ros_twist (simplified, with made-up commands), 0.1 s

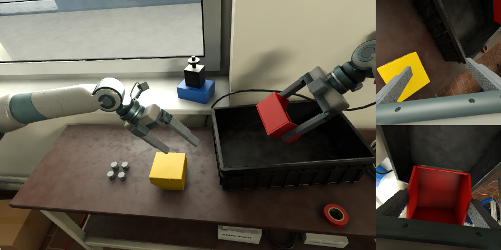R 628 -318 216, 2 66 -75, -95 -22 -22, 110. L 556 -15 166, 4 -60 -80, -23 -78 58, 128. Camera 108 -147 684, 71 15 -68, 12 -99 -9

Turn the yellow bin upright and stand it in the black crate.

right_twist: {linear: {x: 0.055, y: -0.144, z: -0.030}, angular: {x: -0.76, y: 0.12, z: -0.20}}
right_gripper: {position: 0.100}
left_twist: {linear: {x: 0.000, y: 0.067, z: -0.068}, angular: {x: 0.65, y: 0.09, z: 0.22}}
left_gripper: {position: 0.128}
